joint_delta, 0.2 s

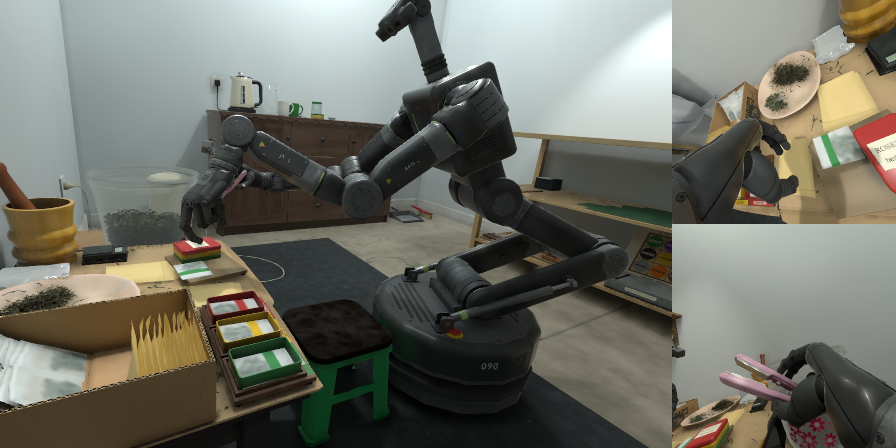R joints 61 27 -25 57 -30 42 116, 752 -178 160, 31 92 -24, 79 -11 61, 35, tips 12 21 124, 24 71 125, 6 70 125, -10 41 61, -22 40 55. L joints 74 -1 1 71 -24 -97 36, 723 271 124, -16 -5 -99, -70 -70 15, 39, tips 14 -20 124, 24 -74 125, 6 -74 125, -10 -40 66, -22 -39 59. Torso joints 22. Base. Camera 538 1031 379, -11 -95 -28, -99 9 8

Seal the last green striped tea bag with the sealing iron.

R499501500502500499500485t501505500i500498500m500500500r500500500l500500500 L510511462470587532479500t500500500i500500500m500500500r500500500l500500500 B500500500
